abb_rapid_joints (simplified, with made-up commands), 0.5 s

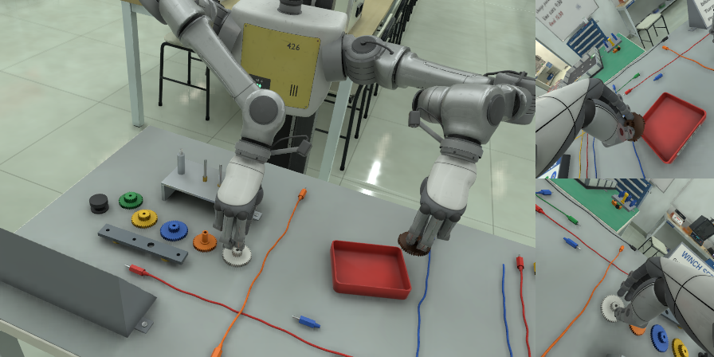R joints 119 22 -112 88 82 -57 101, 717 97 53, 0 0 -100, 100 -10 0, 20, tips 16 32 134, 25 69 136, 7 69 135, -11 44 71. L joints 67 83 -49 108 78 -70 38, 673 403 128, 0 0 -100, -100 10 0, 9, tips 16 -36 134, 26 -62 136, 7 -61 135, -11 -46 63. Torso joints 494. Camera 1286 244 648, -78 -15 -61, -27 96 11
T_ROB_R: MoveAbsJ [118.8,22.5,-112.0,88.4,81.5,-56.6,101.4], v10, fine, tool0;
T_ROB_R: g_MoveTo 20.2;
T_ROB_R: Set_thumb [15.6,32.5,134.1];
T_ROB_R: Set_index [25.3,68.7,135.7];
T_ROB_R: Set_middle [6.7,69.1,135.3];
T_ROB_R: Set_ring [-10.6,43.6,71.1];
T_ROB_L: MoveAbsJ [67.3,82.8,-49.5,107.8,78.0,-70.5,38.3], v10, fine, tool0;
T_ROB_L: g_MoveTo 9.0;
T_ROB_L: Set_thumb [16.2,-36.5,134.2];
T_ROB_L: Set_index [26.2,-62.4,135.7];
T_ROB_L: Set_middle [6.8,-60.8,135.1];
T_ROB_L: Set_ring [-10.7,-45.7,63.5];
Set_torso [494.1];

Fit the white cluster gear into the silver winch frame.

T_ROB_R: MoveAbsJ [116.2,21.5,-113.0,88.0,78.5,-55.6,103.4], v60, fine, tool0;
T_ROB_R: g_MoveTo 20.9;
T_ROB_R: Set_thumb [15.1,32.2,134.1];
T_ROB_R: Set_index [25.3,69.4,135.3];
T_ROB_R: Set_middle [6.7,69.3,135.4];
T_ROB_R: Set_ring [-10.6,43.9,71.2];
T_ROB_L: g_MoveTo 0.0;
T_ROB_L: Set_thumb [18.1,-43.1,132.3];
T_ROB_L: Set_index [25.2,-57.8,134.2];
T_ROB_L: Set_middle [6.6,-58.2,133.6];
T_ROB_L: Set_ring [-10.7,-45.7,63.4];
